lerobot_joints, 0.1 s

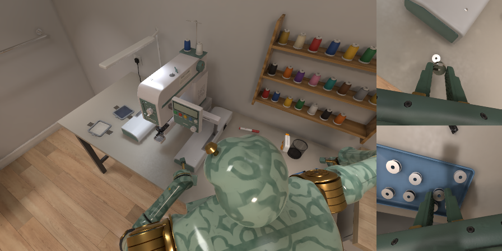R joints 46 90 -99 68 134 -43 84, 201 -688 33, 1 1 -100, 93 -37 1, 19. L joints 21 22 -52 118 44 -102 -114, 392 57 87, 43 -21 -88, -42 -91 1, 22. Torso joints 383. Base. Camera -61 180 1014, 65 -19 -74, -29 -96 -1
{"right_j1.pos": 45.5, "right_j2.pos": 90.4, "right_j3.pos": -99.1, "right_j4.pos": 68.5, "right_j5.pos": 133.9, "right_j6.pos": -43.3, "right_j7.pos": 84.1, "right_grip.pos": 18, "left_j1.pos": 21.1, "left_j2.pos": 22.3, "left_j3.pos": -52.2, "left_j4.pos": 118.5, "left_j5.pos": 43.6, "left_j6.pos": -101.9, "left_j7.pos": -114.3, "left_grip.pos": 20, "t1.pos": 383.0, "forward.pos": 0.0, "left.pos": 0.0, "turn_left.pos": 0.0}

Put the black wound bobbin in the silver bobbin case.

{"right_j1.pos": 46.5, "right_j2.pos": 93.6, "right_j3.pos": -97.3, "right_j4.pos": 71.9, "right_j5.pos": 131.2, "right_j6.pos": -45.6, "right_j7.pos": 87.0, "right_grip.pos": 12, "left_j1.pos": 21.1, "left_j2.pos": 22.4, "left_j3.pos": -52.2, "left_j4.pos": 118.6, "left_j5.pos": 43.6, "left_j6.pos": -101.9, "left_j7.pos": -114.3, "left_grip.pos": 11, "t1.pos": 383.0, "forward.pos": 0.0, "left.pos": -0.1, "turn_left.pos": 0.0}
